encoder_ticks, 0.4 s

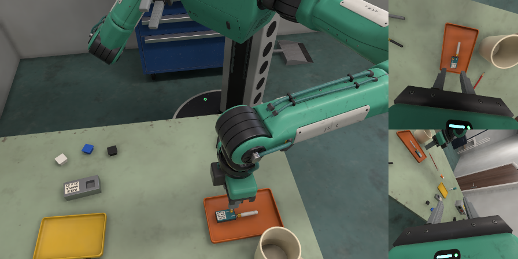R joints 62 -6 -45 136 14 -115 138, 450 73 315, 81 48 -35, 36 7 93, 50. L joints 114 63 -114 95 101 -86 -9, 589 436 114, 0 -2 -100, 62 79 -1, 35. Torso joints 558. Camera 859 588 717, -45 -42 -79, -67 74 -2
2748,1980,1533,3595,2204,734,3614,50,3349,2768,747,3127,3199,1065,1943,35,558

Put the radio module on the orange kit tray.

2748,1980,1533,3594,2204,735,3614,50,3360,2776,755,3131,3203,1045,1942,35,558
